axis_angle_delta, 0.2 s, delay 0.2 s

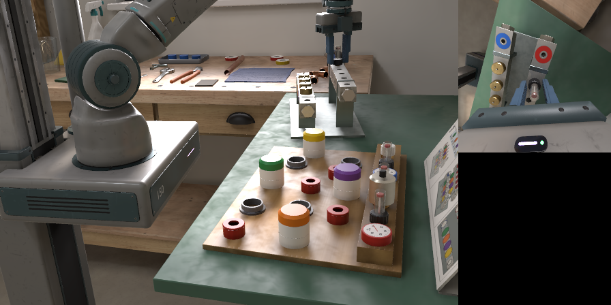R 482 516 139, 0 0 -100, 89 46 0, 33. Base. Camera 483 -825 397, -21 91 -36, 98 21 -6

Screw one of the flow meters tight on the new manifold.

position: 0.0 0.0 0.0; rotation: 0.01 -0.02 1.00 23.5; gripper: 3.3
